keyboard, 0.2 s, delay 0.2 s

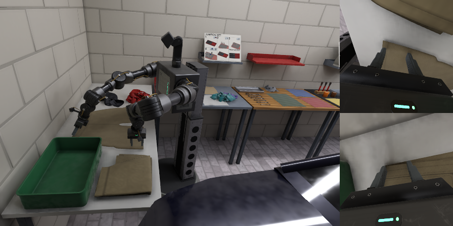R -589 785 1144, -49 87 -6, -12 0 99, 55. L -154 787 1044, -2 98 20, -99 0 -12, 55. Base. Camera 1626, 3 46 89, 100 -7 0

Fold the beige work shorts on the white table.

R> d1 f5 L> a1 f4 w1
